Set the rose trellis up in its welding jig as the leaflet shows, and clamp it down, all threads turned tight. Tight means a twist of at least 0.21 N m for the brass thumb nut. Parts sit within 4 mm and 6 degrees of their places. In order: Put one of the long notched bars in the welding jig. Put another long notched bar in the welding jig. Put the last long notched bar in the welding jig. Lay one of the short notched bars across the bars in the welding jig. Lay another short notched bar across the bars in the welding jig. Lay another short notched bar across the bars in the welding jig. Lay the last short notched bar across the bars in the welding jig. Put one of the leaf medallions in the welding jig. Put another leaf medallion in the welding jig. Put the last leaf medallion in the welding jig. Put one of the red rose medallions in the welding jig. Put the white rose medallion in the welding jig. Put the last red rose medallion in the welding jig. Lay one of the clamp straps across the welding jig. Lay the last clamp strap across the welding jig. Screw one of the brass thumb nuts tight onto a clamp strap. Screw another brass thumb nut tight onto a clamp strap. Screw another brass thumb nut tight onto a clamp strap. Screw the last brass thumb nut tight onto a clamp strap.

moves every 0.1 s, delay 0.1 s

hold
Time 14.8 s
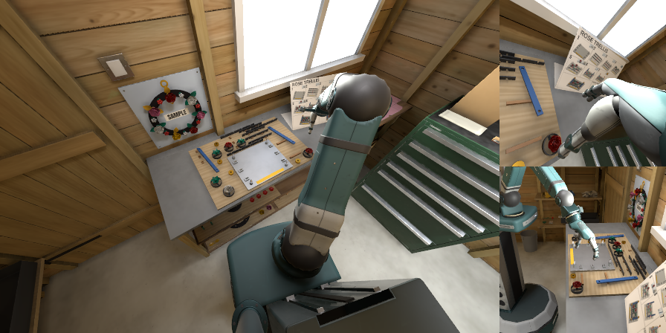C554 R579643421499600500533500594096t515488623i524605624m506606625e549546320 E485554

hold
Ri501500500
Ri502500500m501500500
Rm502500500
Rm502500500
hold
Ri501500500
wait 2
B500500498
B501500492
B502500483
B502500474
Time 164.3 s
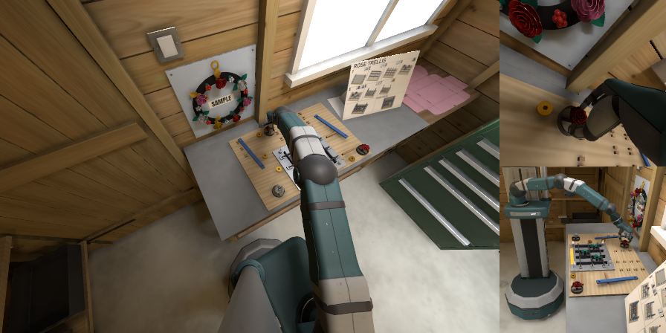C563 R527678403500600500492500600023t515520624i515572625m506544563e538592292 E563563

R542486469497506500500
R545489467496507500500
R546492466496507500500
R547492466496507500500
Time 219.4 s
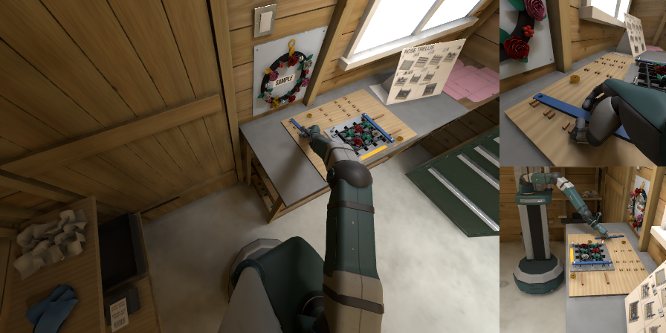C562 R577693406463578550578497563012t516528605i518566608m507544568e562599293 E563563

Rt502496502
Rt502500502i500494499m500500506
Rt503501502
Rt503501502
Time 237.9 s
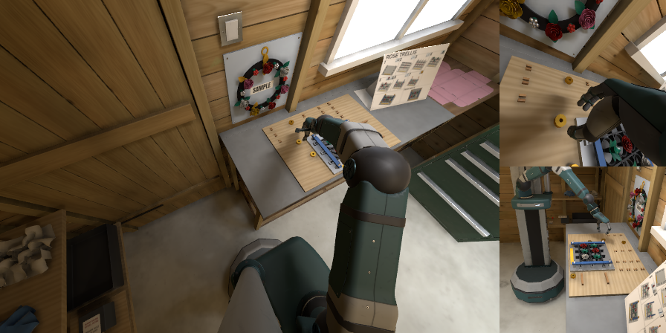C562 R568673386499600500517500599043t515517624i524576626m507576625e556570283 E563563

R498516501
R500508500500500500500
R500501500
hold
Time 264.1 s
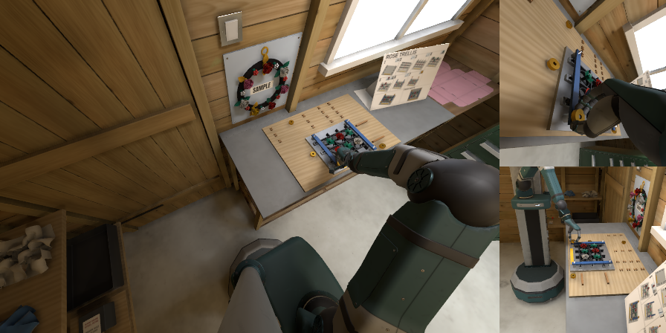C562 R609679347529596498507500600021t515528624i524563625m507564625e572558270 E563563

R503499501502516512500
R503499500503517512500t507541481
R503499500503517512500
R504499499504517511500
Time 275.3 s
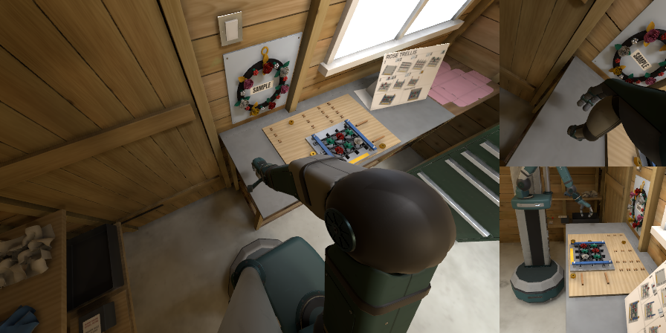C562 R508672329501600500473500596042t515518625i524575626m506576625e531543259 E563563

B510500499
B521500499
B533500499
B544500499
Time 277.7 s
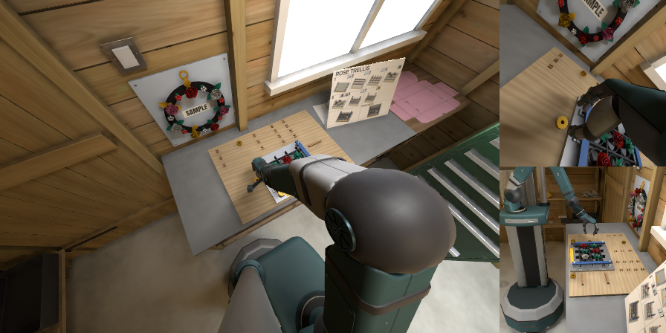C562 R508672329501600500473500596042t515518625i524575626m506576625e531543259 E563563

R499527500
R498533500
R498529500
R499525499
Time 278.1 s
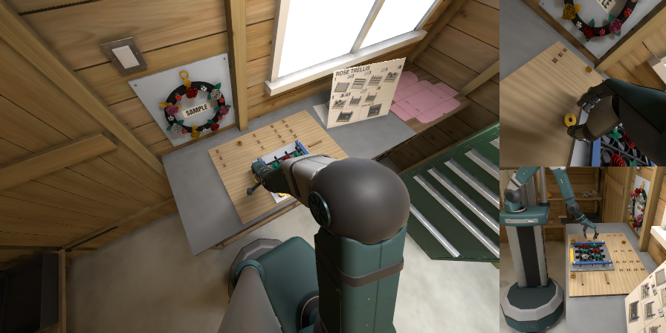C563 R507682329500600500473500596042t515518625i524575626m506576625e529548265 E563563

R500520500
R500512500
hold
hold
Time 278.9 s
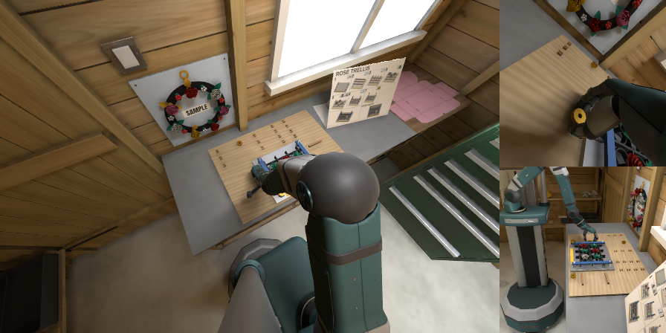C562 R507689329500600500473500596033t515522625i524570626m506571625e527554270 E563563

Rt500505500i500494500
Rt500505500i500494500m500495500
Rt500501500i500494500m500495500
Ri500499499
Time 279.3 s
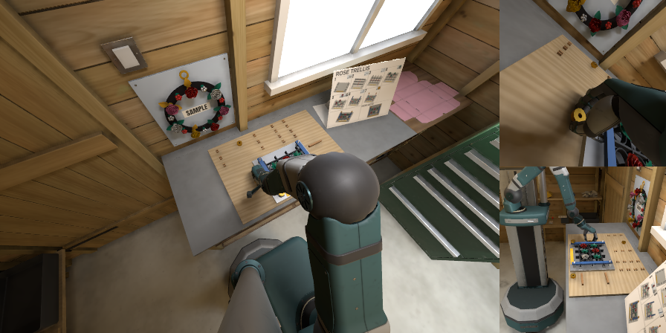C562 R507689329500600500473500596025t515526625i524565626m506567625e527554270 E563563

Rt500503499i500497499m501500500
Rt501512497i499495498m500498499
Rt502518495i499491498m500495498
hold
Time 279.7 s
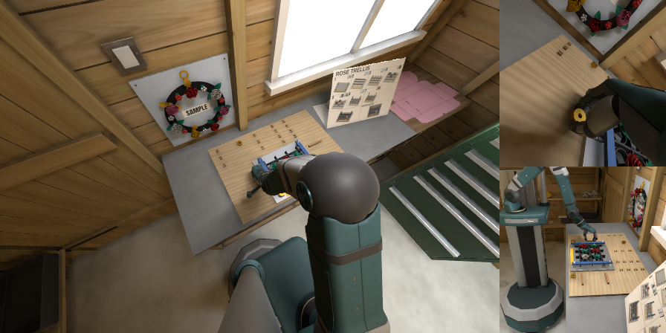C562 R507689329500600500473500596023t515527624i524564626m507565625e527554270 E563563

Rt501515497
hold
Ri498491497m500494497
Rt502514496
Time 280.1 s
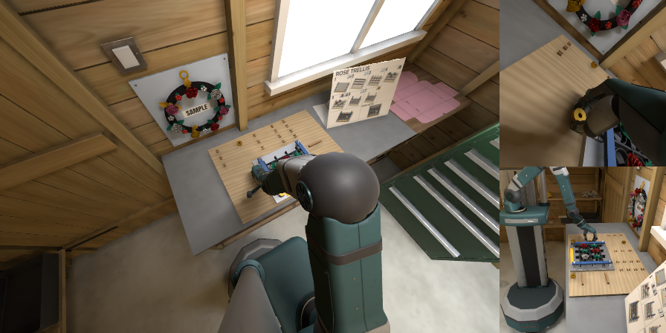C562 R507689329500600500473500596022t515528625i525564626m506565625e527554270 E563563

hold
hold
hold
R500487500
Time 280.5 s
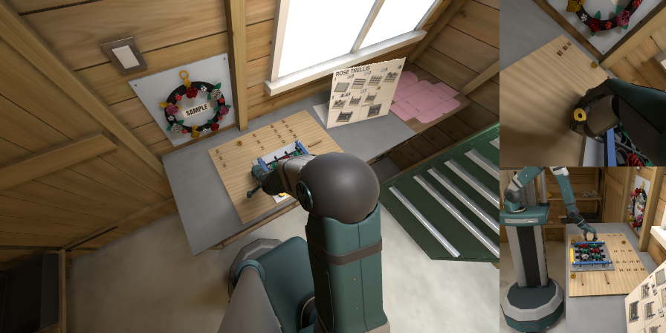C562 R507689329500600500473500596022t515527625i524563626m507565624e527554270 E563563

R500473500
R501462503t503516496
R502459509t503515496i498492498m499495499
R504467525500502500500t503517495i498491497m499494498
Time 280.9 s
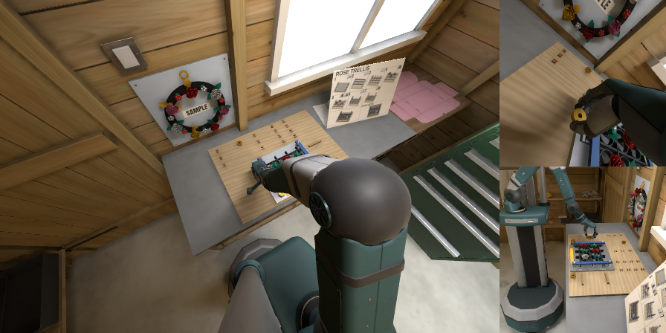C562 R507677330500600500473500596022t515527625i524563626m507565624e529548265 E563563

R506479539500504500500t502519494i498490497m499493498
R508490548499505501500t502521494i498488497m500492497
R509497548500505501500t502520494i498488496
R507505535
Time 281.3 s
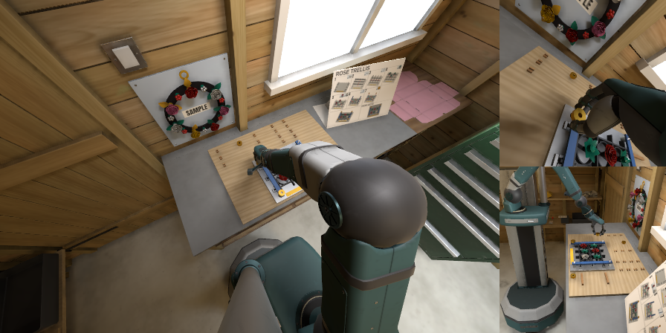C563 R510670346500600499478501598021t516528624i524564626m506565625e532547264 E563563

R505510521500502500500
R503508509
hold
hold
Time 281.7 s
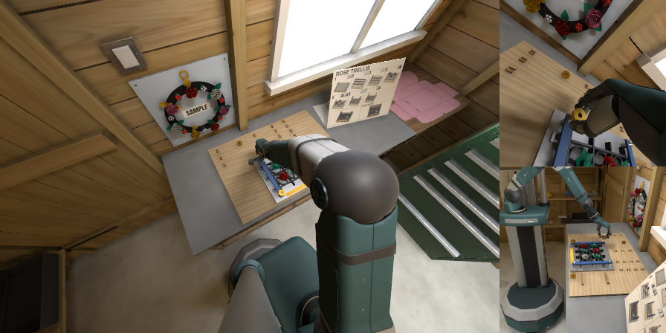C563 R511673354500600499481501598021t516528624i524564626m506565625e532553270 E563563

R500500499501500500500
R500500500
hold
hold
hold
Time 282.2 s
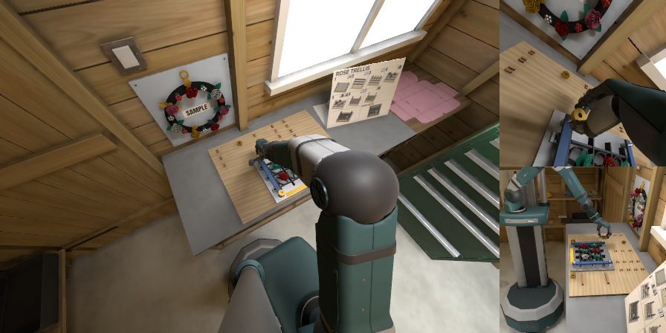C562 R511673354500600500481500598021t516528624i524564626m506565625e532553270 E563563

R500504499501501501500
R500509499502502502500
R500511499
R500509500
R500507500
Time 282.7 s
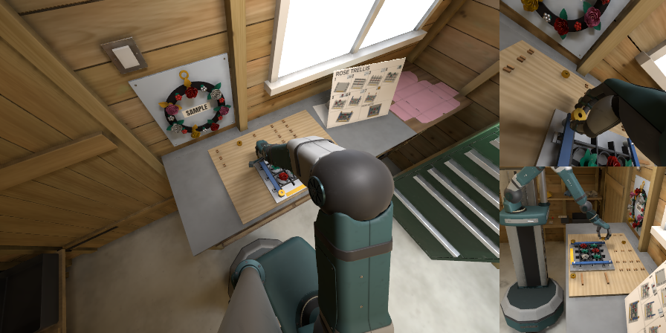C562 R511676354498600502483498598021t516528624i524564626m506565625e532554272 E563563

R500506500
hold
hold
hold
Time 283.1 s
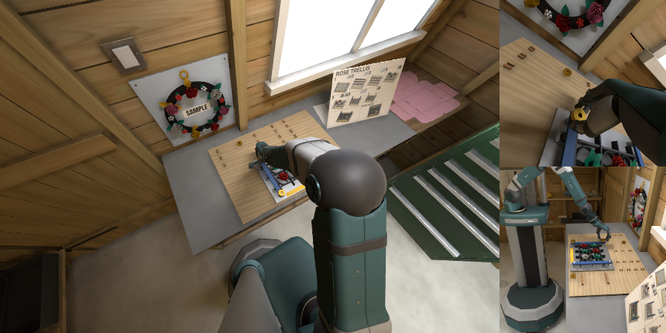C562 R511678354498600502483498598021t516528624i524564626m506565625e532556273 E563563

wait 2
R502501500500513510500
R504501501500527521500
R505501500501533527500
R505502500501531526500t501515496i498491498m500494498
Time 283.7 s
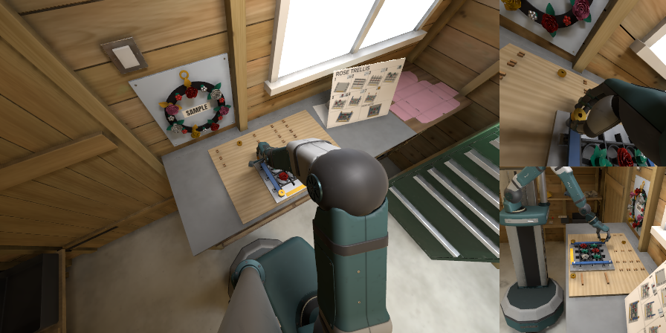C562 R511678354485599503501497600021t515528624i524564626m506564625e532556273 E563563

R503501500501519517500t500505499i499497500m500498500
R502501500500507506500t500499500i500501500m500502501
R500500501499500499500t500498500i500504500m500504501
R500500501499497497500t501496499i500506499m500506500
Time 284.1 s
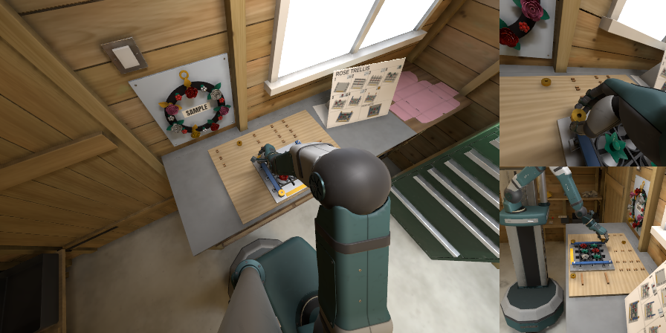C562 R512678354463592512530500595023t514526625i524564626m506565625e533556274 E563563

R499500501499494495500t501491499i500512499m500511500
R497499502499491492500t501491499i500509499m500508500
R490497507498482486500t500495500i500506500
R482495514498474481500t500500501
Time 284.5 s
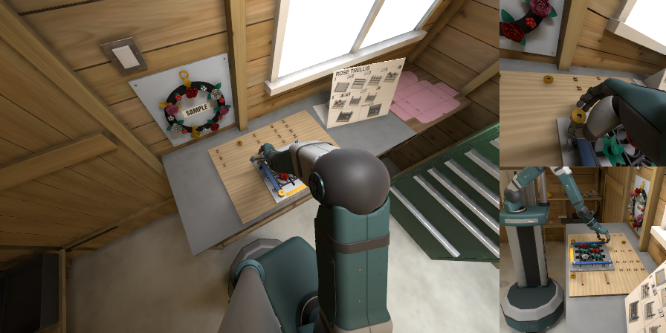C562 R511678355469595507522499598041t515518624i524574625m506574625e533556273 E563563

R480496520499470478500
R485498523501471480500
R497499522502483487500
R510499519501495495500t496506499
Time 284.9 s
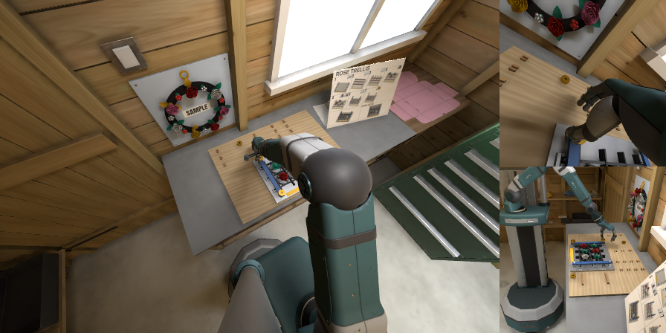C562 R506677362496600499483500599047t519513625i524576625m506576625e530560276 E563563

R521500509501503499500t492506499
R523500497500504500500t489503499
R517500485t493500499
R508500479t498498500
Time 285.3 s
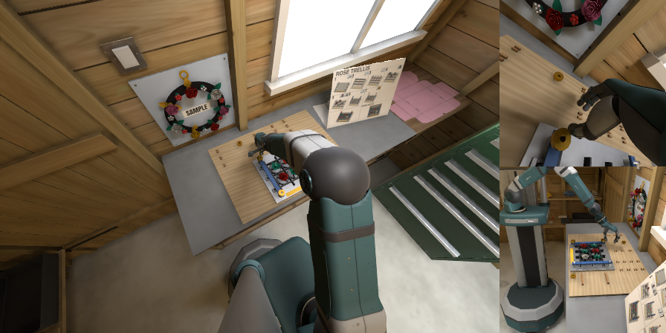C563 R512677365501600500481500598039t515521624i524576625m506576625e532561277 E563563

R497500479500499500500t501497500
R487500482500497500500t503496501
R480500492500496500500t505496501
R477500503500497500500t507499501
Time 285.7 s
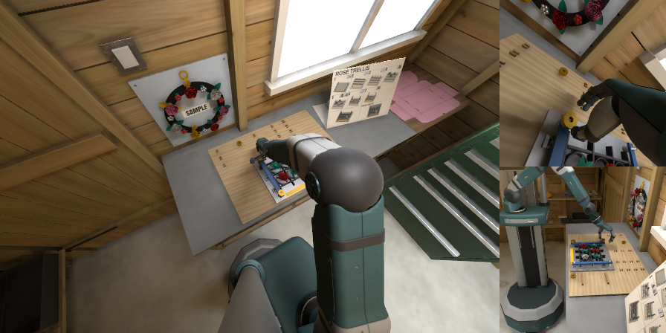C562 R512677358501600500480500598042t509518624i524576625m506576625e531557274 E563563

R483500515500498501500t507503500
R490500522t506507500
R502499523500502500500t502509500
R513500519500503500500t498509499
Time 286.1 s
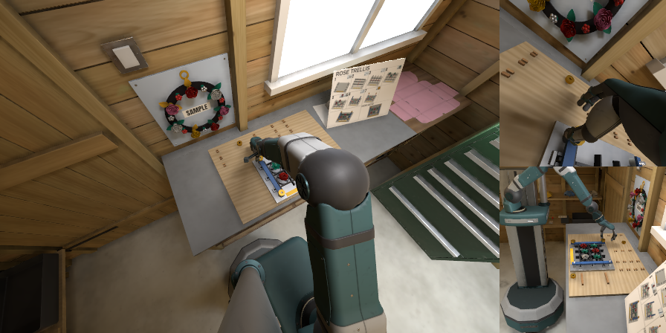C562 R505677362501600500477500597049t520512625i524576625m506576625e529560276 E563563

R521500509501504500500t495507499
R523500498501504500500t492504499
R517500486t493500500
R508500479t495497500
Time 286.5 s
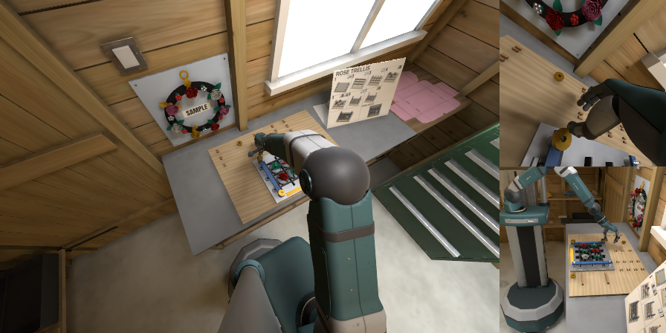C563 R512677365501600500481500598037t518524624i524576625m506576625e532561277 E563563

R496500478500499500500t497495501
R487501482500497500500t501492501
R480501491500496500500t504492502
R477500503500496500500t508495501
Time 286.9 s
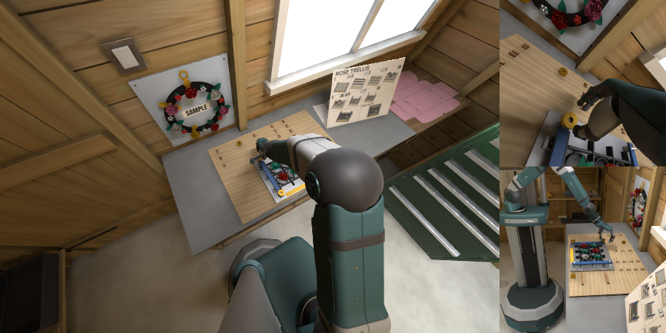C562 R512677358501600500480500598040t507521623i524576625m506576625e531557274 E563563

R482500515t510500501
R490500522t509505500
R502499523500502500500t505509500
R512499519500503500500t499511500
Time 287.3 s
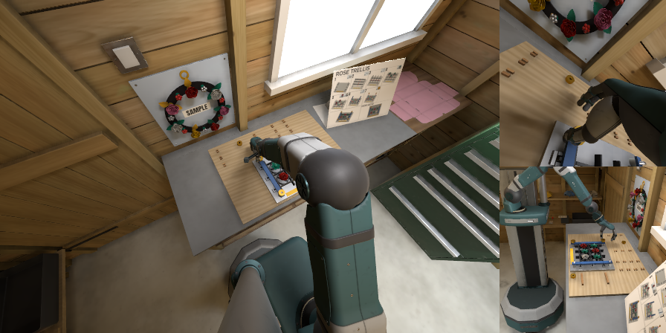C562 R506677361501600500477500597051t519509625i524576625m506576625e529560276 E563563

R520499510501504500500t495510500
R523500498500504500500t493505500
R518501486t492501499
R509500479t494497500
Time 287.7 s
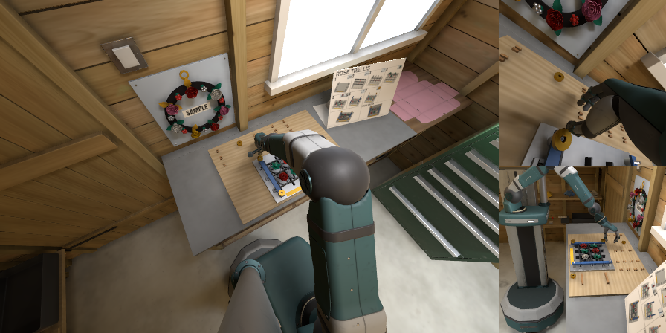C563 R512677365500600500482500598036t520525624i524576625m506576625e532561277 E563563

R497500478500498500500t494492501
R486501481500497500500t498489501
R478501491500496500500t502489501
R476501502500496500500t508492501
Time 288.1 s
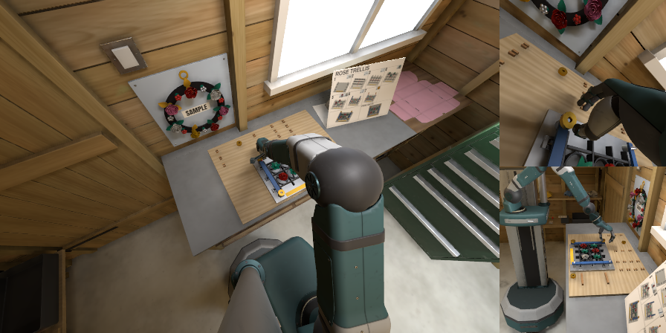C562 R512677358501600500480500598038t507522623i524576625m506576625e532557274 E563563

R482500514t510498501
R490500522t509504501
R502499524500502500500t505508500
R512500520500503500500t500511500
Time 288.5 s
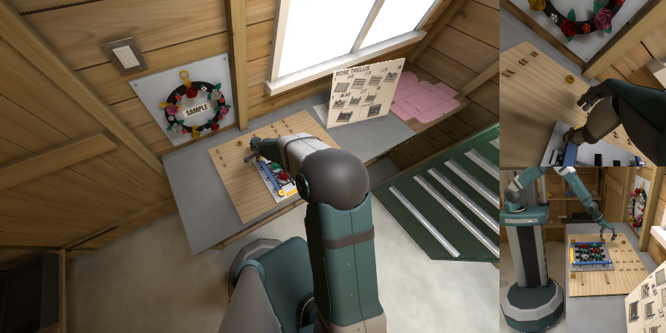C562 R506677361501600500477500597053t518508625i524576625m506576625e529560276 E563563

R520500509501504500500t495511499
R523500498501504500500t490508499
R519500486t491502500
R509501479501498498500t491497500
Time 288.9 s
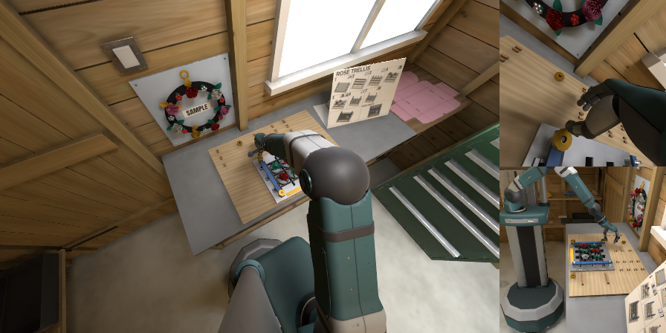C563 R512677365500600500482500598036t521525623i524576625m506576625e532561277 E563563

R496502474506482489500t494492501
R485503474511468480500t497490501
R487501484509474484500t500491501
R495500494504489493500t501494501
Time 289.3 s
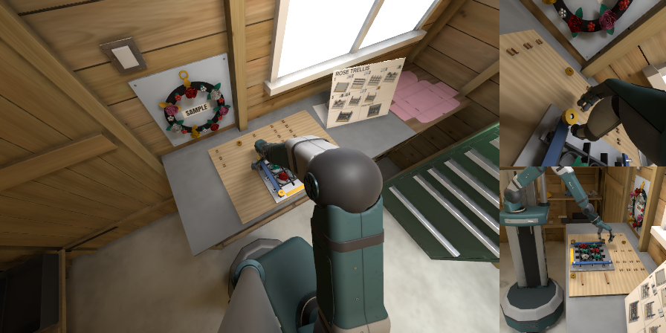C562 R512678357513599510460496592039t511521624i524576625m506576625e531557274 E563563

R499500500t503498501
Rt503501500
hold
hold
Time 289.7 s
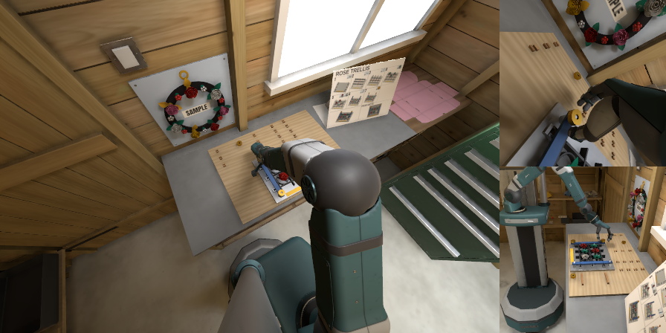C562 R511678356519597515451496587044t514517625i524576625m506576625e530556273 E563563

R498502495506484488500t501504500i500496500m500496500
R496503491511471478500t501508499i499496499m500496499
R497502493509477482500t501504500i500496500m500496500
R499501497t500503500i500496500m500496500
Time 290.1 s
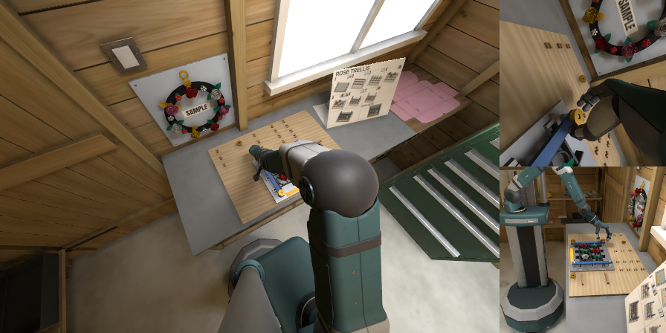C562 R511679354529592527434499576037t515521624i524573625m506573625e529556272 E563563

Rt500502501
R500500500500501501500i500496500m500496500
Rt500503500i500496500m500496500
R500500500499501501500t500500499i500496500m500496500
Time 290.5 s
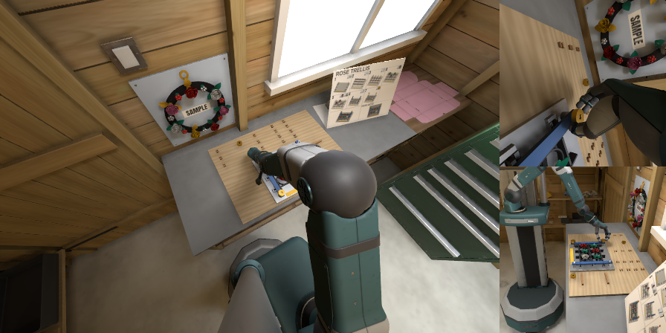C562 R510679354532589532429500570030t515524625i524569625m506569625e528556272 E563563

Rt500500499i500496500m500496500
R500500500498502502500t500499500i500496500m500496500
R501499501494510508500i500496500m500501500
R502499503489519514500t500501500i500499500m500499500
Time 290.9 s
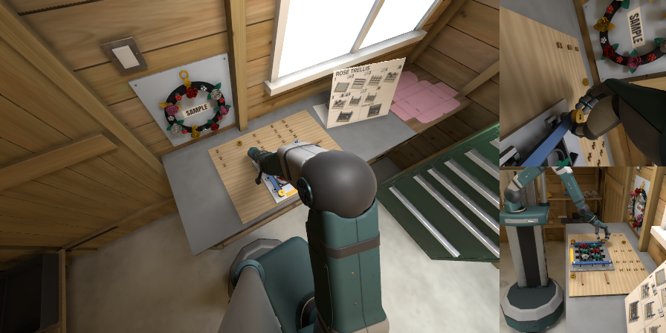C562 R510679354531590530430500572026t515524624i524565625m506565625e529556272 E563563

R503499504488524517500t501517496i499493498m500492497
R503499503490526517500t503528491i498487495m500486494
R504499502492526518500t503524492i498489496m500489495
R504499502494526518500t504526491i497488496m499488495
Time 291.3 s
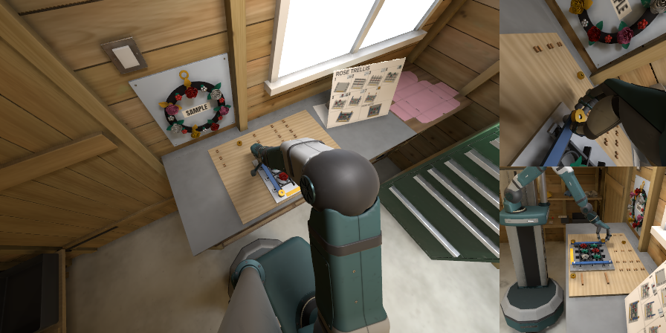C562 R511679354516598508456500590022t514526624i524563625m506564625e530557273 E563563

R504499501495526518500
R504499501497526518500
R505500500499526519500i498487495
R505500499501524518500
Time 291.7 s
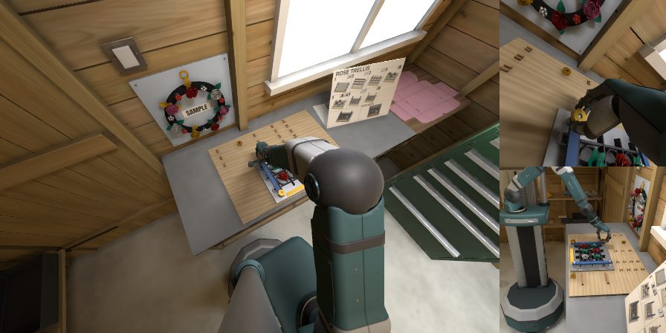C562 R511679354492600499491500600021t515527624i523563625m506563624e532557274 E563563

R503500499501516512500
Rt503529489i498485494m500487495
Rt504533487i498483494m500485494
Rt504536484i497482493m500483493
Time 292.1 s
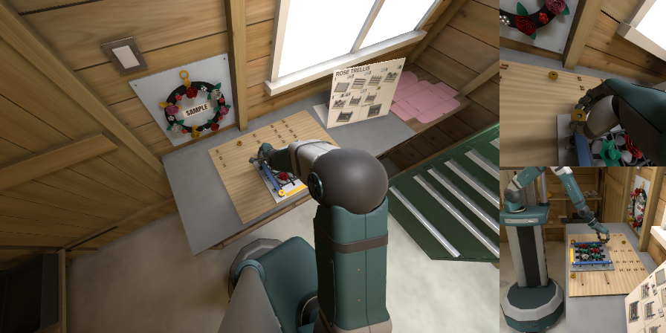C562 R511679354475597504515500599021t515527624i524563625m506563624e533557274 E563563

Rt503528490i497486495m500487495
R500499500500499499500t501510498i498496499m499496499
R500499500500498499500t500499500i500501500m499501500
R499500500499497498500t500497500i500503500m499503500
R499500500499493495500t500497500i500504500m500504500
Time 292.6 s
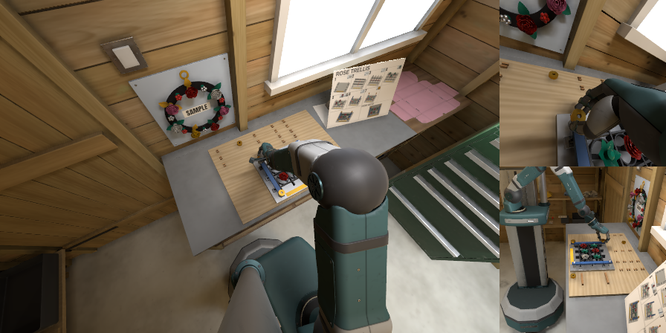C562 R512679354476597504513499599023t515526624i524563626m506563624e533556274 E563563

R496499500501478483500
R494499500503461472500t500498500
R493500498508452466500t499500500i500502500m500502501
R494501496512454468500t500505500i500494500m501497501
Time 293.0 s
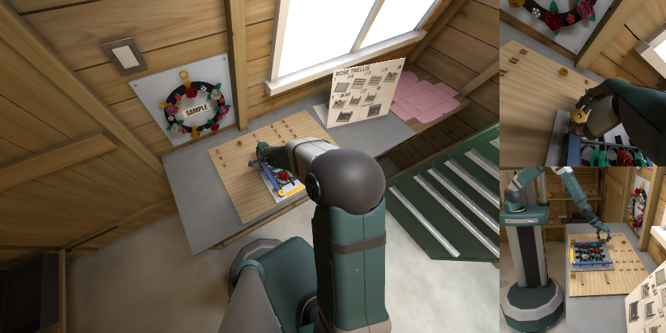C562 R511679354498600501483499599029t515523624i524567626m506567624e531557273 E563563

R496500496509470479500i500494500
Rt500505500m501496500
Rt500506499i499496499m500497499
R500500500500501501500t502521494i498488496m499490496
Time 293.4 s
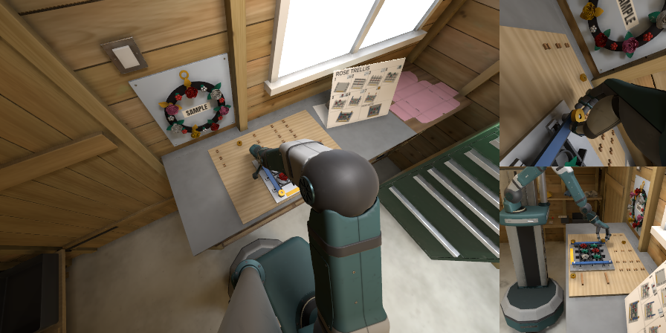C562 R511679354525595517442500582025t515525624i524564626m507566626e529556273 E563563

Rt503535486i497481493m499484493
Rt504539482i497479491m499482491
R500499500499501501500t504539482i496478491m499482491
R499499500499502501500m499482491
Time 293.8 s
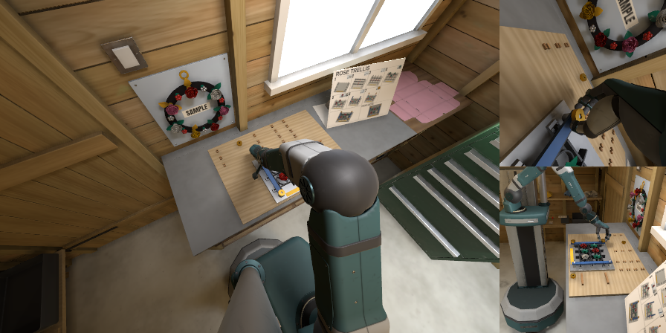C562 R511679354524596517443500582020t516528624i525563625m506564625e529556273 E563563

R500499501497507505500
R501499502495512508500
R502499502494516511500
R502499502495517511500
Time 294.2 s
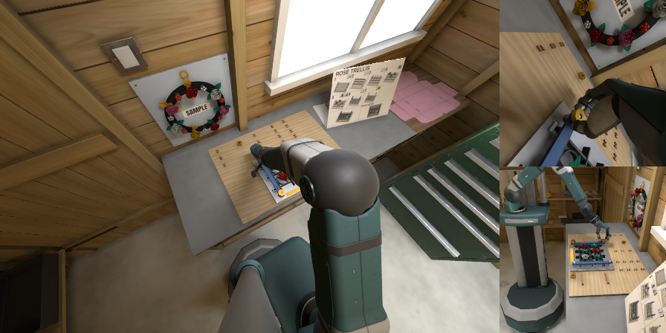C562 R511679354519598511451500587020t514528624i525562625m505563624e530556273 E563563

R502499502496517511500
R503499502497517511500
R503499501497517512500t509539482
R503499501498517512500
